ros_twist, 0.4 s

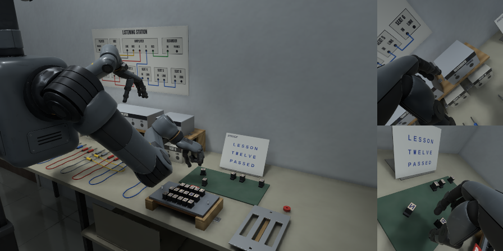R 616 -145 88, 11 -2 -99, 51 -85 8, 14, tips 17 25 124, 25 68 125, 6 44 75, -13 40 67. L 583 169 345, 0 0 -100, -100 0 0, 96, tips 17 13 122, 29 -106 123, 6 -107 125, -18 -107 121. Base. Camera -225 -776 607, 75 59 -31, 61 -79 -1

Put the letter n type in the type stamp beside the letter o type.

right_twist: {linear: {x: 0.123, y: 0.020, z: -0.054}, angular: {x: 0.09, y: 0.20, z: -0.66}}
right_gripper: {position: 0.015}
right_thumb: {thumb_x: 0.000, thumb_y: 0.000, thumb_z: 0.000}
right_index: {index_x: 0.000, index_y: 0.000, index_z: 0.000}
right_middle: {middle_x: 0.000, middle_y: 0.000, middle_z: 0.000}
right_ring: {ring_x: 0.000, ring_y: 0.000, ring_z: 0.000}
left_twist: {linear: {x: 0.000, y: 0.000, z: 0.000}, angular: {x: 0.00, y: 0.00, z: 0.00}}
left_gripper: {position: 0.096}
left_thumb: {thumb_x: 0.000, thumb_y: 0.000, thumb_z: 0.000}
left_index: {index_x: 0.000, index_y: 0.000, index_z: 0.000}
left_middle: {middle_x: 0.000, middle_y: 0.000, middle_z: 0.000}
left_ring: {ring_x: 0.000, ring_y: 0.000, ring_z: 0.000}
cmd_vel: {linear: {x: 0.000, y: 0.000}, angular: {z: 0.000}}
